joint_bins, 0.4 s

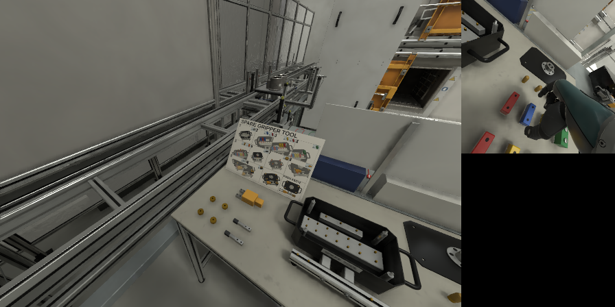R joints 114 103 -123 104 77 -46 10, 433 -493 930, -1 1 -100, 100 -6 -1, 48, tips 15 4 124, 15 90 125, 6 44 75, -10 40 66, -21 39 60. Torso joints 709. Base. Head 30 36. Camera 127 37 1447, 70 41 -58, 50 -87 0

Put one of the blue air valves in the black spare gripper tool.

124 126 123 126 126 137 130 127 128 128 128 128 128 128 128 128 128 128 128 128 128 128 128 128 128 128 128 128 128
